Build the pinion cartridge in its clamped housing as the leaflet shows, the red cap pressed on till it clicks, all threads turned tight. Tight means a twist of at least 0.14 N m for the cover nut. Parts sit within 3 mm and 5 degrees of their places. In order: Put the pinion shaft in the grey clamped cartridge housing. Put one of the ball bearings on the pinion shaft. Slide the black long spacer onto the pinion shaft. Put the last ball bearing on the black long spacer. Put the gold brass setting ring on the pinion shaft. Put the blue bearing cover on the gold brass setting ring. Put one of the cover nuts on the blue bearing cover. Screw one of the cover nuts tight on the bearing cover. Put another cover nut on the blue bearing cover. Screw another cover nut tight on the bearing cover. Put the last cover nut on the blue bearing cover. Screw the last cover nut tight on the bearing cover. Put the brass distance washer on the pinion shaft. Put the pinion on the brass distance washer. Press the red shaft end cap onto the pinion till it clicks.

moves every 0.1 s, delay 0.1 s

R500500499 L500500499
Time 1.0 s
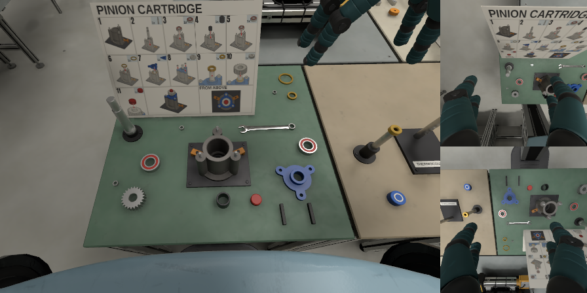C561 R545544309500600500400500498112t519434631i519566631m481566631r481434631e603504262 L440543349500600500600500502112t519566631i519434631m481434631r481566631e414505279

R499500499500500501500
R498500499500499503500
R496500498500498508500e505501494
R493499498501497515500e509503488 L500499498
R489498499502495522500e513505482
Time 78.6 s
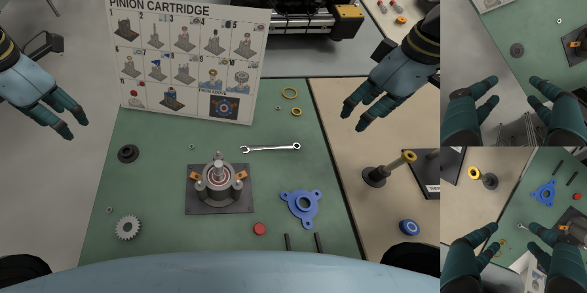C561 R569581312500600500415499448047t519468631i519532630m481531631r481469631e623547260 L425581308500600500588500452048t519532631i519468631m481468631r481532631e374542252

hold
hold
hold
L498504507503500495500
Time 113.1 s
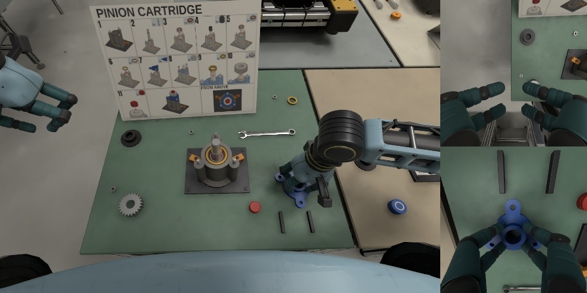C561 R549630294500600500400500497027t519478631i519521631m481520631r481480631e619561267 L421582306500600500600500502022t519519609i519481609m481481609r481519609e374552251

Rt500511496i500485494m500485494r500516494
Ri500486495m500487495r500514495
hold
R500498499
R500488499
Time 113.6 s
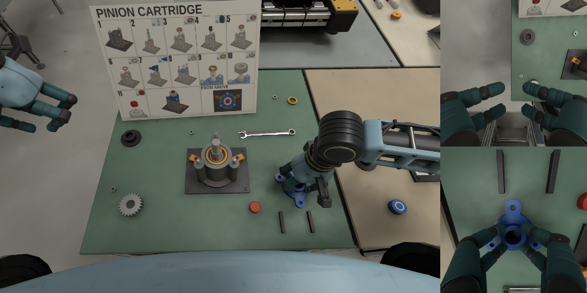C561 R549630294500600500400500497022t519481630i519519630m481517630r481483630e619561266 L421582306500600500600500502022t519519609i519481609m481481609r481519609e374552251

R500477499e502489500
R500469499
R500469499
R500478499
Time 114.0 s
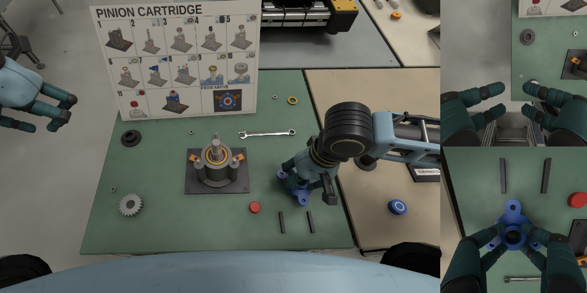C561 R549624294500600500400500497022t519481630i519519630m481517630r481483630e620558266 L421582306500600500600500502022t519519609i519481609m481481609r481519609e374552251

R500488499
hold
hold
hold
R500489500
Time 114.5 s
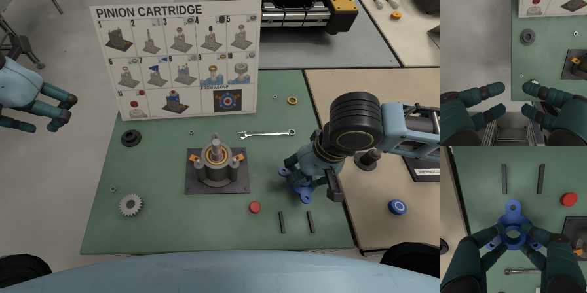C561 R549619294500600500400500497022t519481630i519519630m481517630r481483630e620556266 L421582306500600500600500502022t519519609i519481609m481481609r481519609e374552251

R498476500500499500500
R491459501500495500500
R481448503500489500500
R466446506500481500500
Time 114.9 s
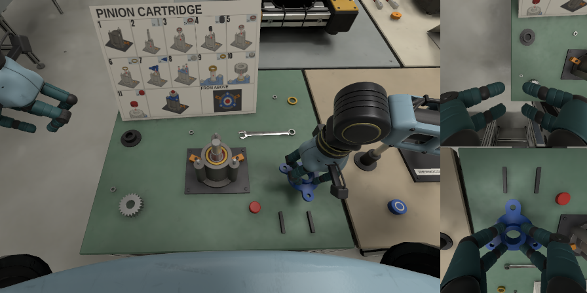C561 R548613295500600500400500496022t519481630i519519630m481517630r481483630e620555267 L421582306500600500600500502022t519519609i519481609m481481609r481519609e374552251

R452450509500473500500e462485555
R441457511500466500500
R435462512500463500500
R432465512500461500500
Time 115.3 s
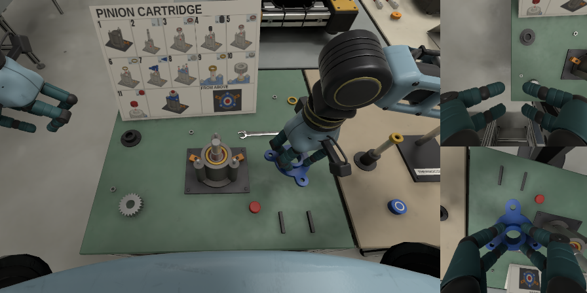C561 R538598297500600500403500475022t519481630i519519630m481517630r481483630e609550282 L421582306500600500600500502022t519519609i519481609m481481609r481519609e374552251

R432466511500461500500
R434468511500462501500
R439473510500465501500e439480525
R449488508501471501500e453478515
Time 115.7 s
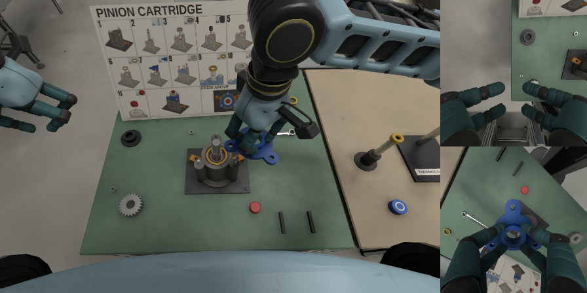C561 R513585302501600500427501432022t519481630i519519630m481517630r481483630e588545298 L421582305500600500600500502022t519519609i519481609m481481609r481519609e374552251

R462504506501477501500e466487509
R477517504501486501500
R489522502501492501500
R497517501
